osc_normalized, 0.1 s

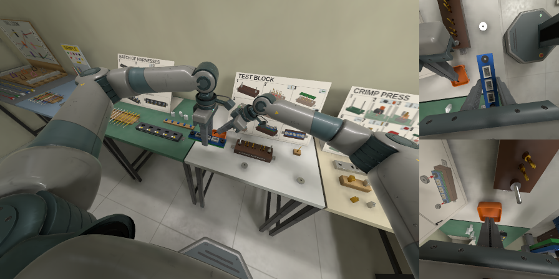R 637 160 833, 3 64 -77, -100 5 0, 1. L 513 181 888, 0 0 -100, -100 1 0, 40. Camera 132 29 1319, 64 24 -73, 35 -94 0

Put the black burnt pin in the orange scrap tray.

[0.001, -0.003, -0.012, 0.000, 0.000, 0.000, 1.00, 0.000, 0.000, 0.000, 0.000, 0.000, 0.000, 0.55]
